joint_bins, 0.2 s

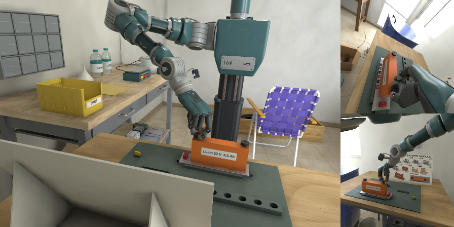R joints 110 51 -132 123 85 -25 3, 432 -70 937, 0 0 -100, 41 91 0, 17, tips 15 28 124, 24 59 126, 6 61 125, -10 42 56, -22 42 51. Torso joints 722. Base. Camera 1102 28 1250, -90 -26 -35, -29 96 4

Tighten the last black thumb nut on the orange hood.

104 138 155 139 68 101 205 6 128 128 128 128 128 128 128 128 128 128 128 128 128 128 128 130 128 128 128
